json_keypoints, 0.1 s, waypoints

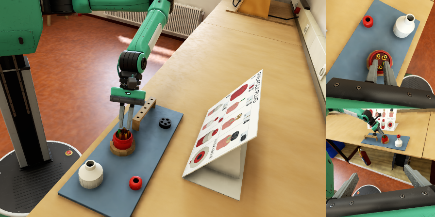R 371 -232 366, 27 80 -54, 94 -34 -4, 110. L 597 307 109, 43 -29 -85, -55 -83 0, 14. Camera 1153 49 652, -65 47 -60, 50 86 13
{"right": {"points": [339.0, -327.8, 430.6, 310.0, -209.8, 368.6, 432.3, -253.8, 364.0]}, "left": {"points": [544.9, 341.3, 211.2, 587.5, 292.7, 108.7, 606.5, 321.3, 108.8]}}

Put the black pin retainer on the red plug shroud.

{"right": {"points": [338.3, -328.3, 430.5, 310.0, -210.1, 368.5, 432.0, -254.8, 363.8]}, "left": {"points": [542.3, 346.0, 214.1, 585.4, 297.1, 111.5, 605.7, 329.9, 111.6]}}
